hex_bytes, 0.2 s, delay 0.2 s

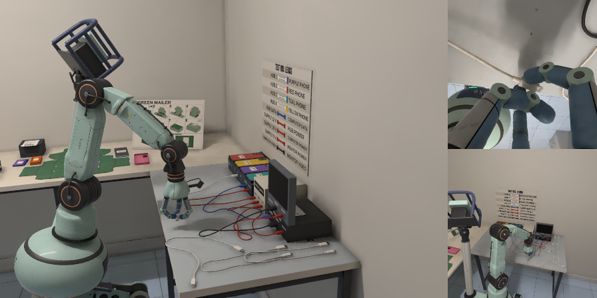R -179 675 1332, 0 100 0, -11 0 -99, 20, tips 0 28 100, 13 3 133, -13 3 133. Base. Camera 710, -1 30 95, 100 2 0

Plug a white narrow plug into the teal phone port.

82F7C36FF8008007C8F68800800800800800800800800800800800800
